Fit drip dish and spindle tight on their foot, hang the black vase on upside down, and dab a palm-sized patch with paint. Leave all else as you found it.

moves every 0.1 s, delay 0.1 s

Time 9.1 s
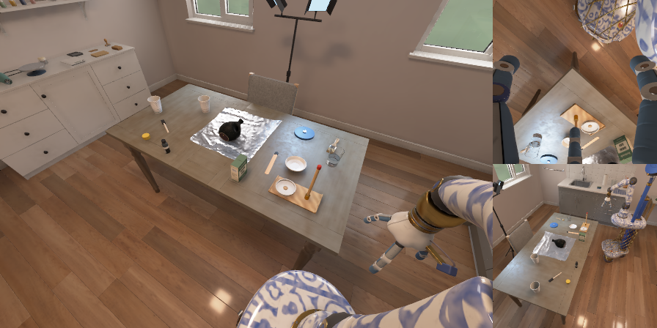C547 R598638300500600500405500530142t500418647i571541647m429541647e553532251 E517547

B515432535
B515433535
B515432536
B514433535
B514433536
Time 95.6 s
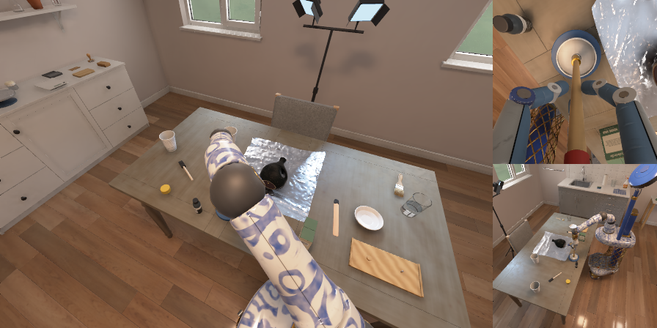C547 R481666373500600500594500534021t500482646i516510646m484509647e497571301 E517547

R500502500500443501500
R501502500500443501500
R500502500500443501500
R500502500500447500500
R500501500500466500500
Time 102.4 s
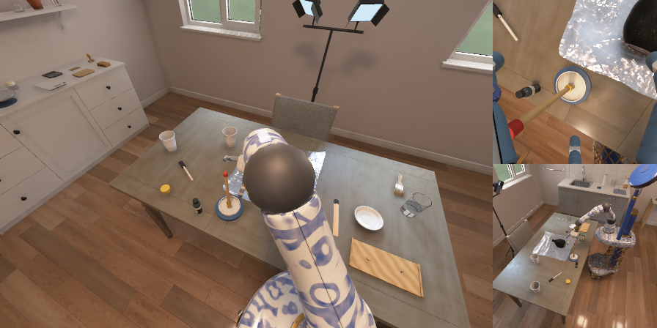C547 R500657382479590538580538454142t500406639i581547639m419547639e511553292 E517547

R524519511519490482500t500506503i493496504m507496504
R523518510515491479500t500498499i504502498m496502498
R523520510511492475500
R525521512508493471500t500497499e462523506
R525525513505494467500
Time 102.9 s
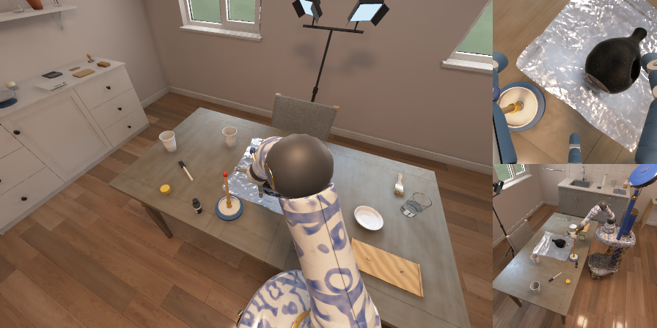C547 R514667389503580560597513479142t500408640i579545641m421545641e519553298 E517547

R527527513503495467500
R523521514502496472500
R518515514501498479500
R509509511501499488500
R505506507500499494500
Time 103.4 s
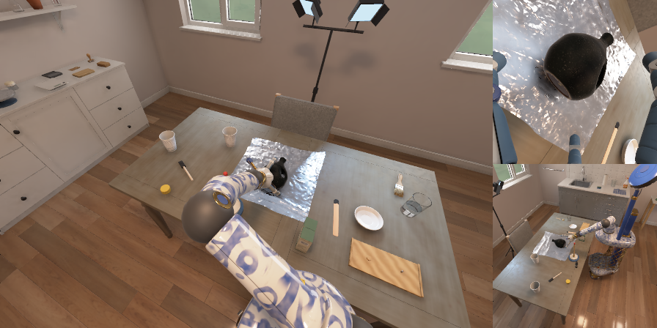C547 R527677396535569563593466486142t500407640i580546640m420546640e483584295 E517547

R503503503500500498500
hold
hold
hold
R502502502
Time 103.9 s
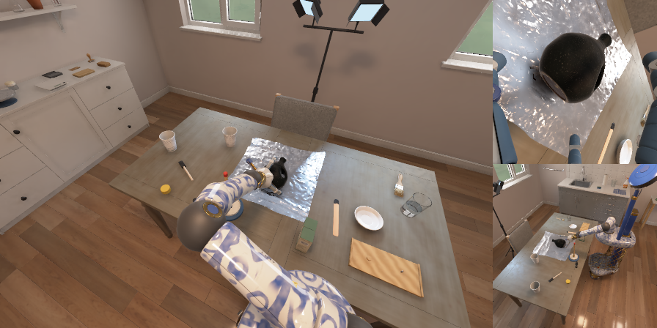C547 R528678397536568564592464486142t500407640i580546640m420546640e479592294 E517547

R503505505
R506509509
R510513513501499500500
R511516516
R512517518
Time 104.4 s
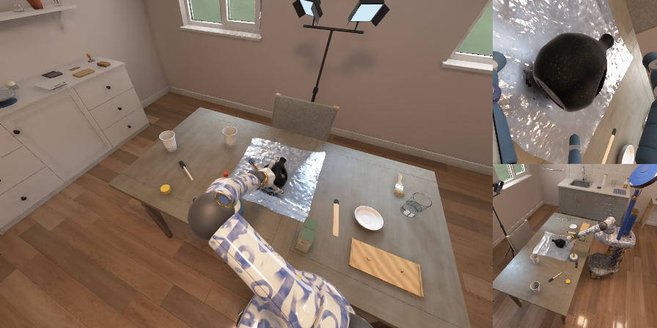C547 R532684402536568564592464486142t500407640i580546640m420546640e484593302 E517547

R510517517501500500500
R509516516
R507513513
R505510510
R503506507
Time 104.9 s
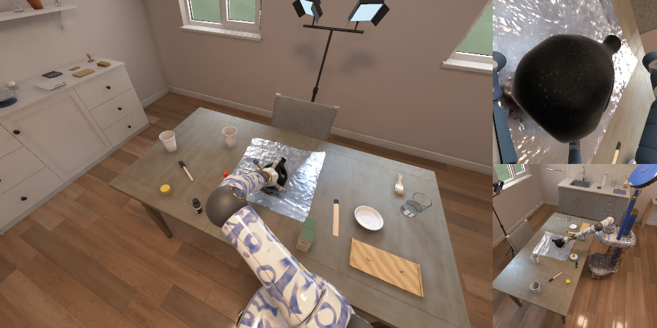C547 R537692410536567565592463486142t500407640i580546640m420546640e490600309 E517547

R502503504
hold
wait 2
Rt500504502i498499501m502499501
Rt500509506i493496505m506497505
Rt500512506i490495506m509495506
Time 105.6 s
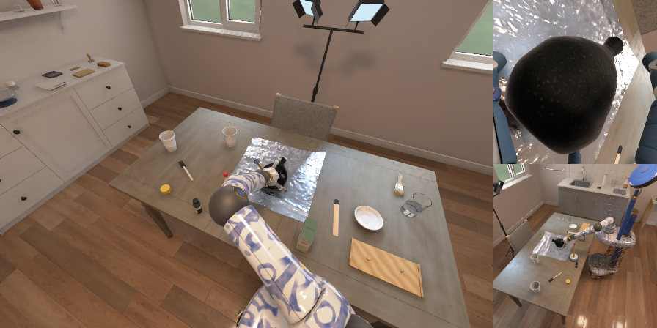C547 R537693411536567565592464486142t500408640i580546640m420546640e490601310 E517547

Rt500510504i491495505m509495505
Rt500508502i491495503m511494503
Rt500496498i491495501m509495501
Rt500491497i489493501m501499501
Rt500492497i490494500
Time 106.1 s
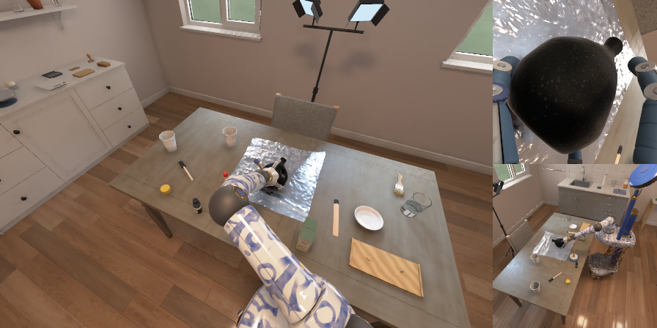C547 R537693411536567565592464486142t500419646i566539647m431540646e490601310 E517547

R500500501i490494500
Ri490494500
Ri490494500
Rt500514506i495497501m509496503
Rt500526508i481489500m525486506
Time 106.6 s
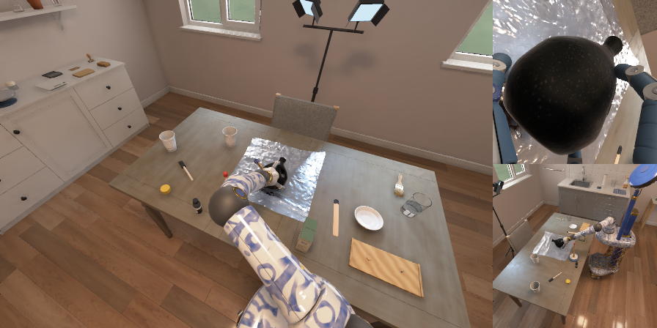C547 R537693411536567565592464486137t500411643i553530647m430540646e490602310 E517547

Rt500536508i467481496m540478505
Rt500535505i461478493m543474503
Rt500533505m543473503
Rt500532505
Ri461476492m541472503
Rt500531504
R500499500
R500496500
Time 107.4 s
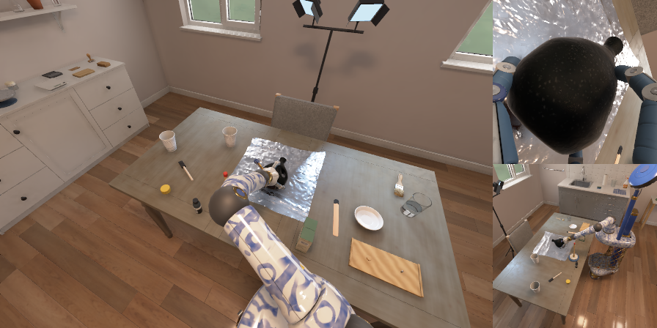C547 R537693411536567565592464486129t500421647i552531647m433541647e490602310 E517547

R500492499i461477493m542473503
R500484499e493495492
R499476498500501502500t500532505i465480493m544475503e490494489
R494465496500504507500e490487487
R489457493499507512500e491479485
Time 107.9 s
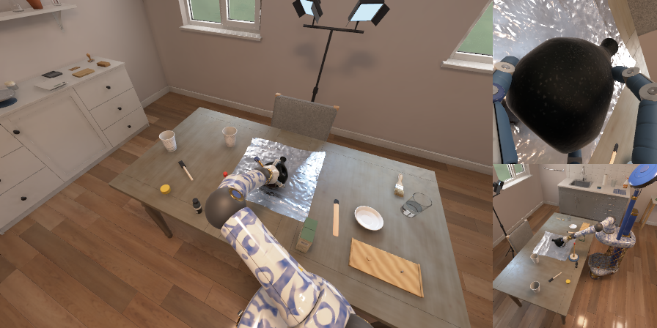C547 R537686411535568564593466485128t500420646i549529648m432539647e487598306 E517547

R483452489498511519500
R478451488498515526500
R477452487497517530500
R477454487496518531500t500531505i464480493m545476503
R478455487495519532500
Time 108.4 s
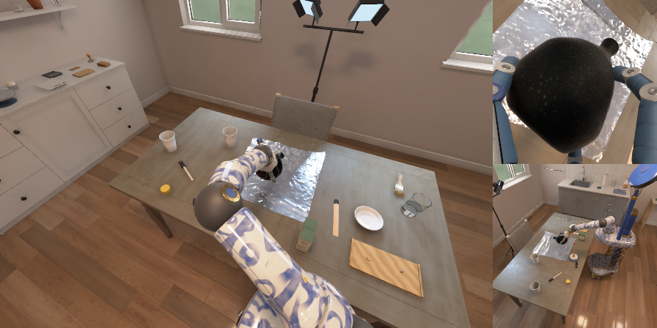C547 R527665406519580556594502466128t500420646i549530648m432540647e488583300 E517547

R478457487495519532500e516469492
R478459487494518532500e517472493
R478459487493517532500
R477458486492517532500i462479492m544473503
R475458486491516533500
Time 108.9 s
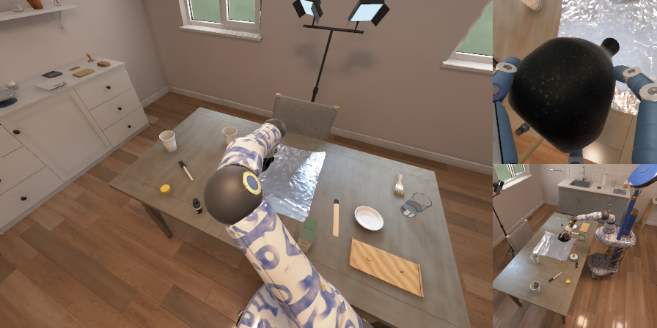C547 R514644399486587547563545436128t500422647i551531648m433542647e496567295 E517547

R474458485489515532500
R472456484487514531500
R469454482486513529500e514482488
R467453481486511527500t500529505i461480492m543472503
R468457482487508522500
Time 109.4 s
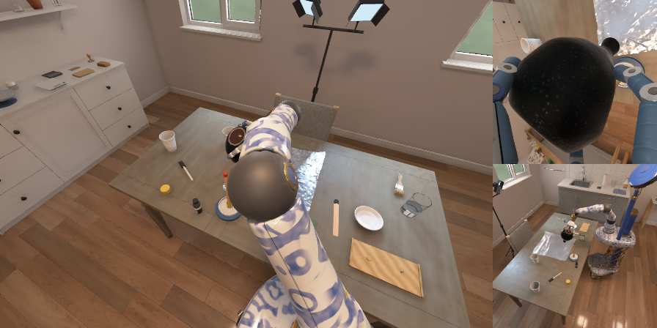C547 R497620389448576539508550414128t500422647i551531648m434542647e507552288 E517547

R472463484489506517500
R480473488493504511500
R488483492496502507500t500528504i460480491m543471502
R495491496498500503500
R499496499
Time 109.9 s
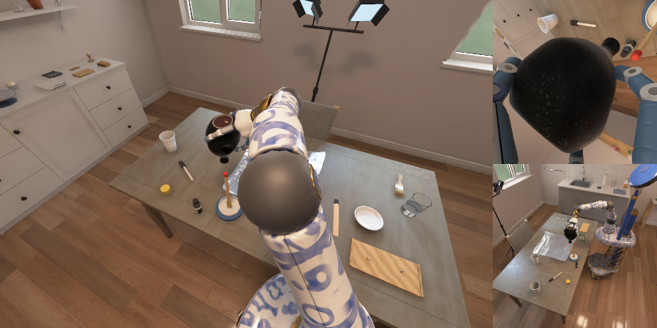C547 R485606383435567534490537408128t500422647i551531648m434542647e510548284 E517547

hold
Rt500527504i459481491m543470502
hold
R501498497
R501499495
R502499494
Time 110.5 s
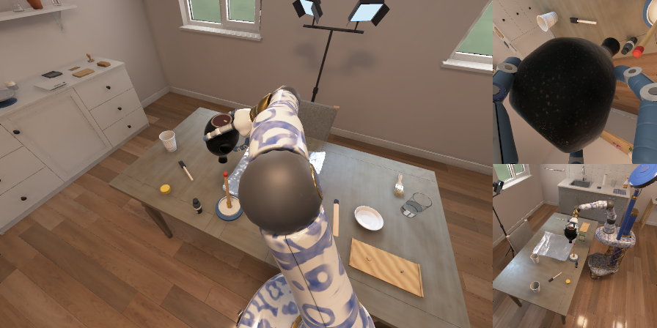C547 R484606383434567533490536407128t500422647i551531648m434542647e510548283 E517547

R502499494
R502499494
R502499493e498499496
R502499493i458482491m544470502e498499496
R502499494499500500500e500498496
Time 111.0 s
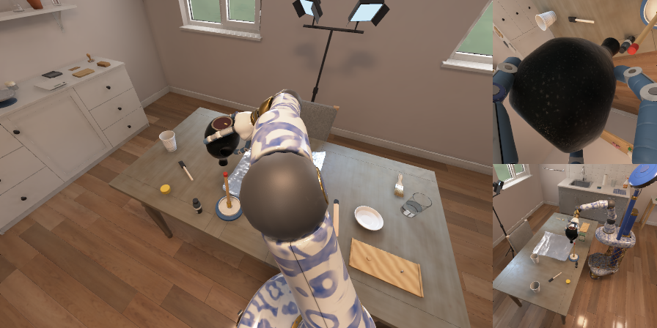C547 R485606380434567533490536407128t500422647i551531648m434542647e510547281 E517547

R502499494e502497496
R502499494
R502499494
R502499494500500500500
R502499494
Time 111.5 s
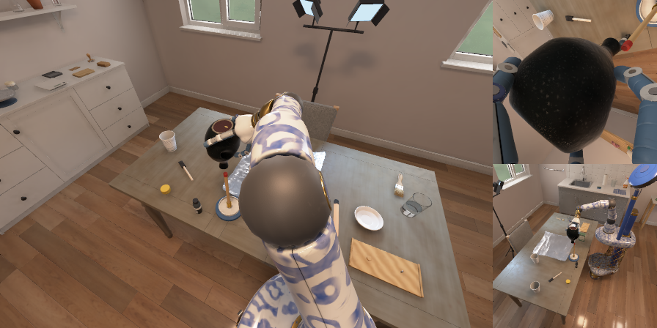C547 R486607377434568533490536407128t500422647i551532648m433542647e511545278 E517547

R502499493t501526504i458483491m545469502
R502500493500500500500
R502499494
R501499494
R501500494
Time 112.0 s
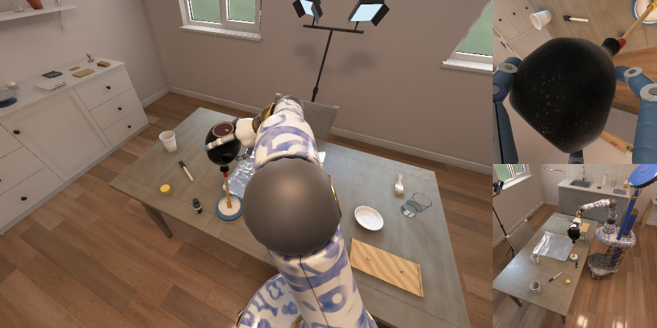C547 R486608374435568533490536407128t500422647i551532648m433542647e512544276 E517547

R502501495500500500500
R502502496
R502503497
R501503498
R501503499t501525504i457483491m546469502
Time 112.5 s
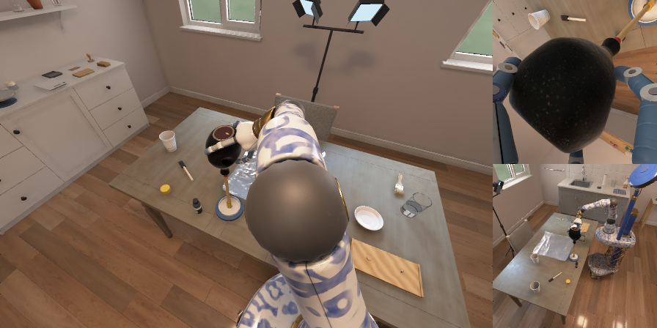C547 R487610372435568533490536407128t500422647i551532648m433542647e512543275 E517547

R501503500
R501503499
R501504499500500500500
R501504499
R501503499
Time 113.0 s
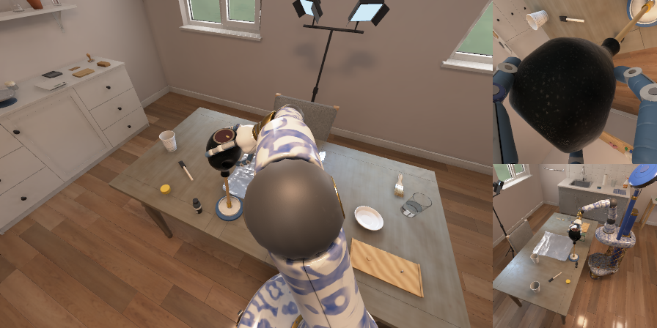C547 R487613372435569533491535407128t500422647i551532648m433542647e512544276 E517547

R501502499
R501501499
hold
Rt501524504i457484491m547469502
hold
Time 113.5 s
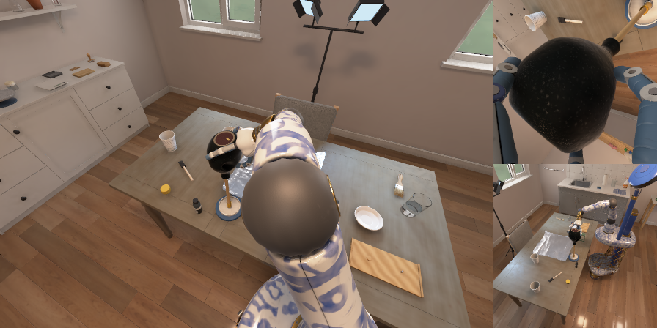C547 R487615372435569533491535407128t500422647i550532648m433542647e511544276 E517547

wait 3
R501497499
hold
hold
Rt501524504i457485491m548469501
Rt501523504
R501499499
R501503499
R500510499
R500519500e492507508
R501526499
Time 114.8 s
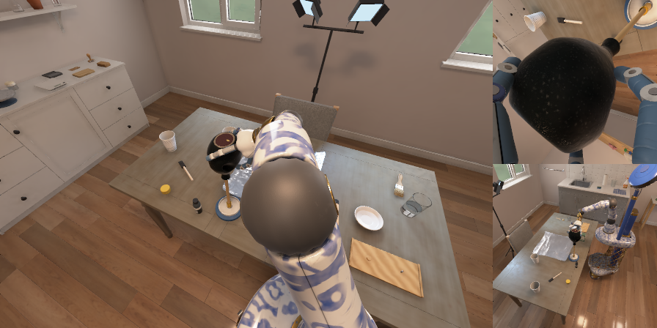C547 R486619372435569533491536407128t500422647i550532648m433542647e509546278 E517547

R501532499
R502535499
R501535500t501523504i456485491m549469501e489515516
R501534499e489517516
R501532499
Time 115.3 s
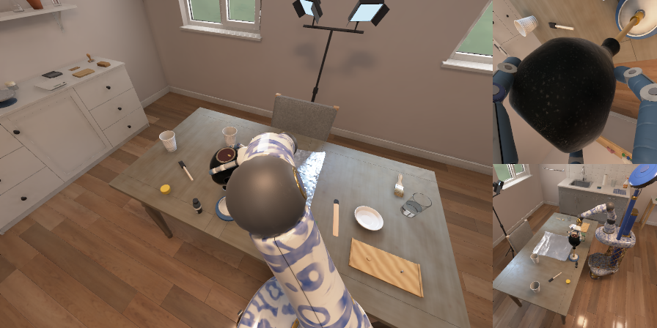C547 R487636372435569533491535407128t500422647i550532648m433542647e505552285 E517547

R501529499
R501523499
R501518498
R501512499
R501507499500500501500
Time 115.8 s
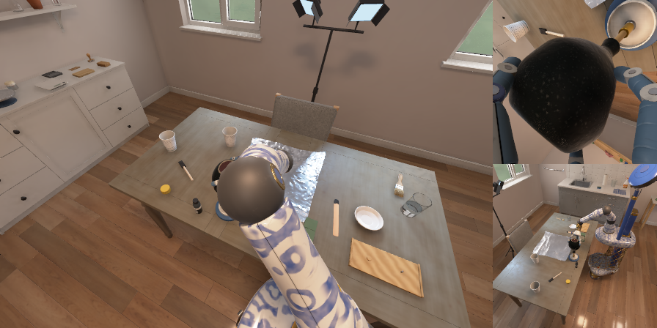C547 R487652372435569532491535407128t500422647i550532648m433542647e502559292 E517547

R501503499
R501501499
Rt501523504m550469501
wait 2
R500500500t501518504i465487495m542474504
Rt501513504i472491499m530481505
Rt501506503i495500503m517488505
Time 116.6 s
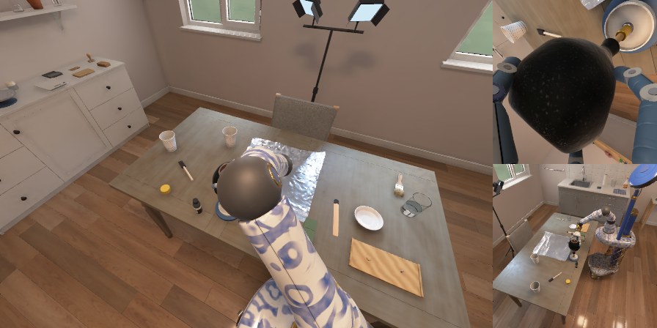C547 R486654372435568533491535407129t500421647i550532648m433542647e501560294 E517547

Rt500501501i510505501m501497501
Rt500500501i517507499m496500500
Rt500499500
Rt500498500i513505497m498499500
Rt500497499m500498500
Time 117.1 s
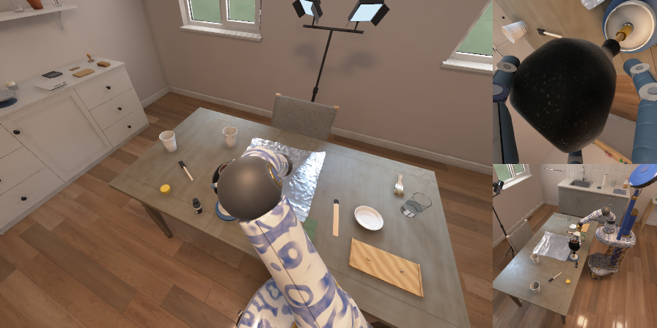C547 R487654372435568533491535407142t500418647i567539648m428542646e501560294 E517547

Rm501498500
R500499500t500501500
R501496499e498499497
R502490499
R505484498
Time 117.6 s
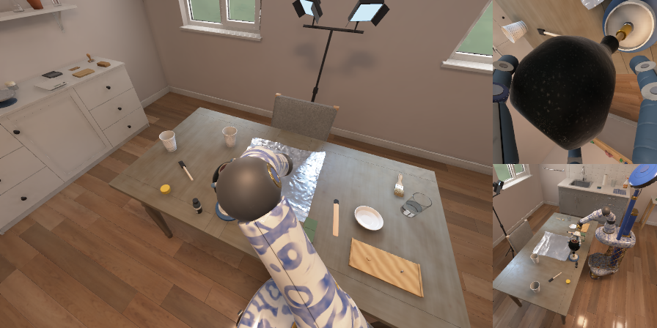C547 R487652372435568533491535407142t500418646i570541647m429541646e501559292 E517547

R509477496
R512470493
R514464493e513480481
R513461494e513481480
R510458495e514480479
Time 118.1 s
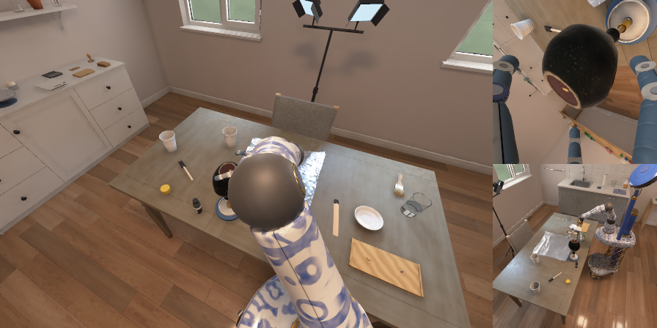C547 R492638369435568533490535407142t500418646i570541647m429540646e506551286 E517547

R506455497500500499500e515481478
R503455499t500506500i496497500m505498500e515484479
R501458499t500511500i491495500m510495500e513487483
R500465500t500512500i490494500m511494500
R500476500t500510500i490495500m510494500
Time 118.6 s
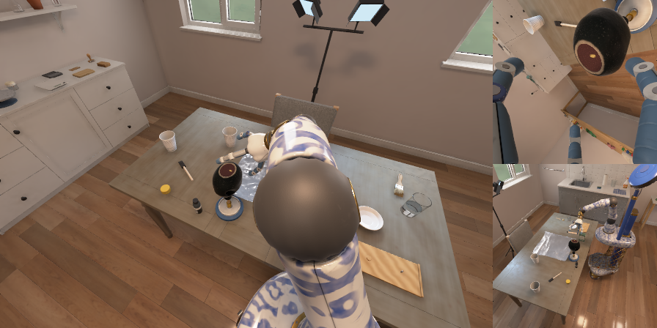C547 R495613368435569533490536407128t500428647i562536647m438536647e515541274 E517547

R500487500t500507500i490495500m510494500
Rt500505500i490495500m510494500
Rt500505500i490494500m510494500
Rt500506500i490494500m510494500
Rt500508500i490494500m510494500
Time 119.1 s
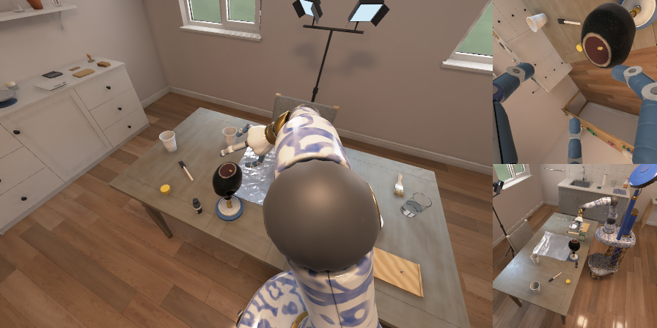C547 R495610368435569533490536407099t500438647i548528647m452527647e516541272 E517547

Rt500508500i490494500m510494499
Rt500509500i490494496m510494495
R500500501t500509500i490494492m510494491
Rt500509500i490494488m511494487
Rt500509498i490494489m510494490
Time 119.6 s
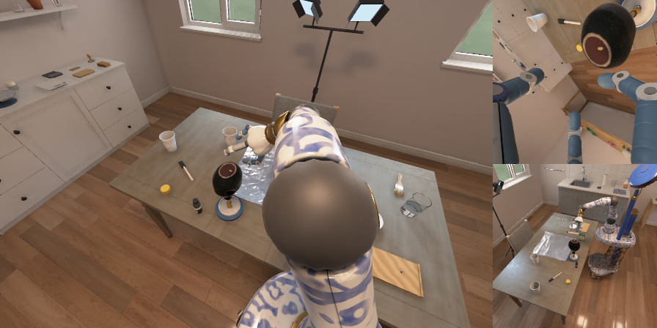C547 R495610368435569533490536407065t500451647i532519640m469518638e516541273 E517547

Rt500511492i490494493m510495494
Rt500512489i492495497m503498498
Rt500512488i497498499m504498499
Rt500511493i497498500m503498500
Rt500508496 B500502499
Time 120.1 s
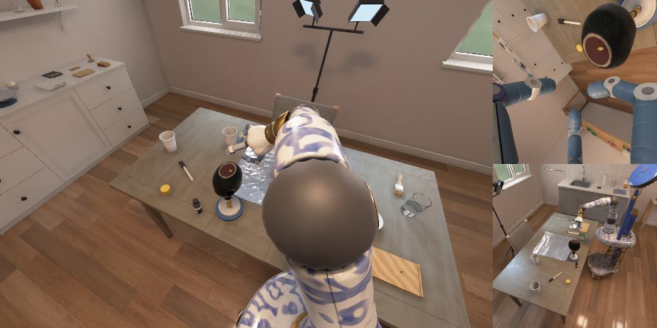C547 R495610368435569533490536407039t500469634i522513633m477513632e516541273 E517547

Rt500507499 B501506499
R499500500t500497502i495497498m504498498 B501510498
Rt500493502i500500499m501500500 B501513497
Rt500499499i501501500m499500500 B501517496
Rt500505498m498501501 B502520496
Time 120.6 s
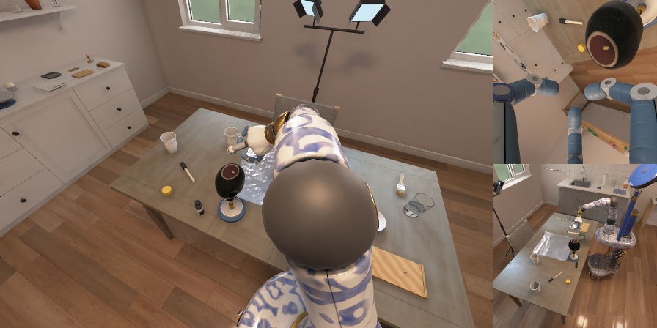C547 R494610368435569533490536407035t500469634i520511632m480512632e516541273 E517547

B502524495
B502527494
Rt500502500 B502530493
B503533493
B504536492
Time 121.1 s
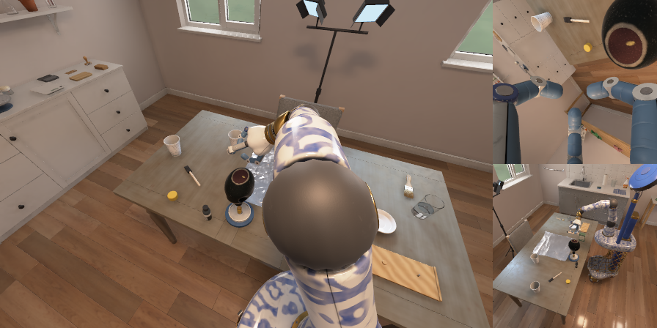C547 R494610368435569533490536407033t500476633i521512633m479512633e516541273 E517547

B504539491
B504542490
B504543490
B504545490
B504547490
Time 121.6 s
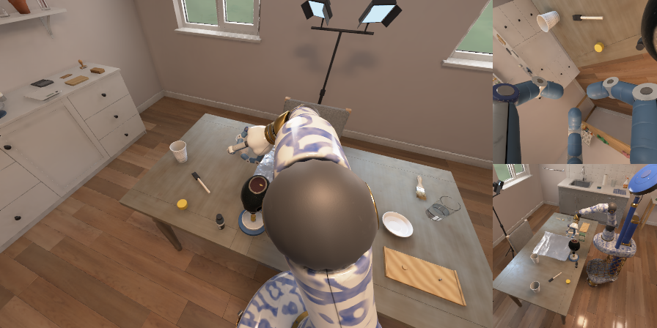C547 R495610368435569533490536407033t500476633i521512633m479512633e516541273 E517547

B504550489
B504552489
B505553488
B505553488
B505553488
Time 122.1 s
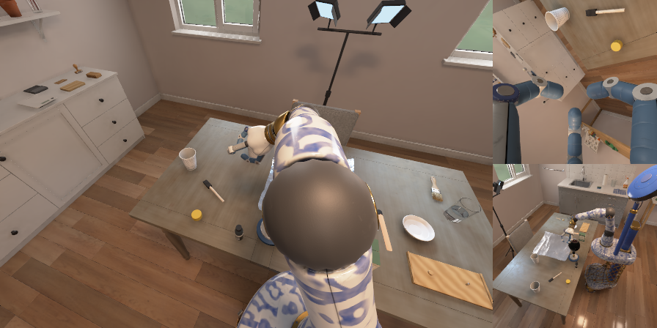C547 R495610368435569533490536407033t500476633i521512633m479512633e519541271 E517547

B505554488
B505555488
B505555488
B505554488
B505554488
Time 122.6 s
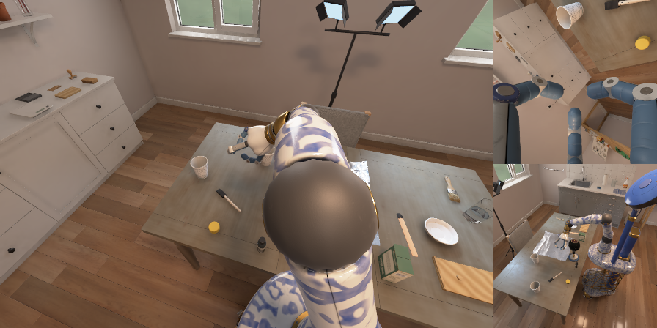C547 R495610368435569533490536407033t500476633i521512633m479512633e516541273 E517547

B505554488
B505552488
B505551488
B505551489
B504549490
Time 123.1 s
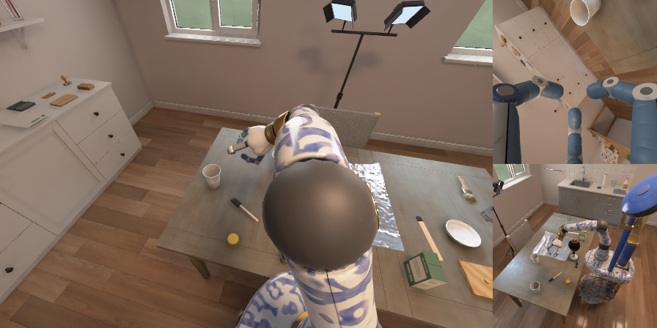C547 R495610368435569533490536407033t500476633i521512633m479512633e516541273 E517547

B504547490
B504544490
B504542490
B504540491
B503537492
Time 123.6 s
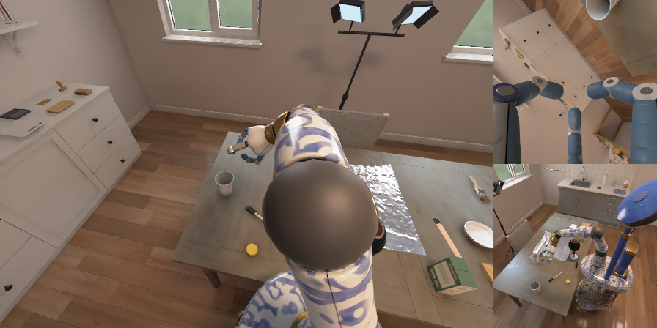C547 R495610368435569533490536407033t500476633i521512633m479512633e518541272 E517547

B503534492
B503532493
B503529494
B502525495
B501521495
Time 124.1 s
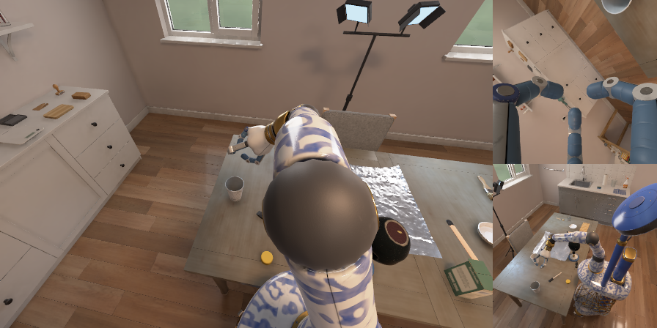C547 R495610368435569533490536407033t500476633i521512633m479512633e516541272 E517547

B501518496
B501515496
B501511497
B501507498
B501504500
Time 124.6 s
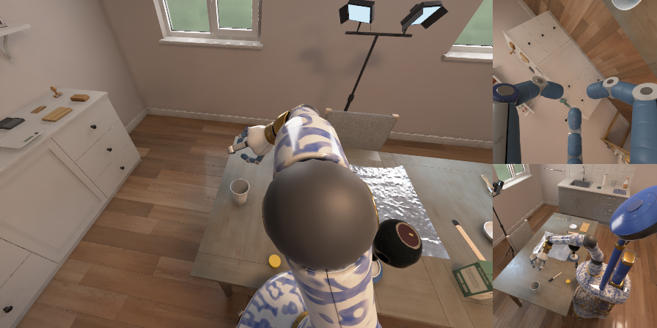C547 R495610368435569533490536407033t500476633i521512633m479512633e516541273 E517547

hold
hold
hold
R500500498502496498500
R499501497504491495500
